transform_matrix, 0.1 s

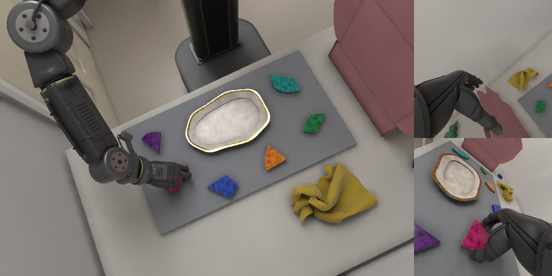R 532 -376 23, 0 0 -100, 45 89 0, 49, tips 13 8 104, 19 71 105, 5 68 105, -8 33 50, -18 33 45. L 558 110 402, 0 0 -100, -100 0 0, 81, tips 13 10 103, 18 -89 104, 3 -90 105, -11 -90 102, -24 -88 86. Base. Camera 715 -275 813, -28 2 -96, 41 91 -10
right matrix: -0.891 0.454 0.000 0.532 0.454 0.891 0.000 -0.376 0.000 0.000 -1.000 0.023; gripper: 0.049; thumb: 0.013 0.008 0.104; index: 0.019 0.071 0.105; middle: 0.005 0.068 0.105; ring: -0.008 0.033 0.050; little: -0.018 0.033 0.045
left matrix: 0.001 -1.000 -0.002 0.558 -1.000 -0.001 0.002 0.110 -0.002 0.002 -1.000 0.402; gripper: 0.081; thumb: 0.013 0.010 0.103; index: 0.018 -0.089 0.104; middle: 0.003 -0.090 0.105; ring: -0.011 -0.090 0.102; little: -0.024 -0.088 0.086
base: 0.000 0.000 0.000

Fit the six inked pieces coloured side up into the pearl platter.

right matrix: -0.879 0.477 -0.001 0.530 0.477 0.879 0.001 -0.371 0.001 0.000 -1.000 0.042; gripper: 0.034; thumb: 0.014 0.020 0.103; index: 0.019 0.065 0.105; middle: 0.005 0.061 0.104; ring: -0.008 0.033 0.049; little: -0.017 0.033 0.044
